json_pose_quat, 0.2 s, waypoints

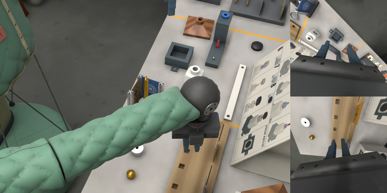R 824 -228 946, 0 0 -100, 94 33 0, 17. L 643 184 1041, 0 0 -100, -44 90 0, 56. Camera 886 -810 1873, -19 59 -78, 95 31 0
{"right": {"position": [0.824, -0.228, 0.946], "rotation": [0.001, 0.578, 0.816, 0.000], "gripper": 0.017}, "left": {"position": [0.643, 0.184, 1.041], "rotation": [0.002, -0.224, 0.974, -0.001], "gripper": 0.056}}

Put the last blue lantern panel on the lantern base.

{"right": {"position": [0.850, -0.259, 0.936], "rotation": [0.001, 0.640, 0.768, -0.001]}}
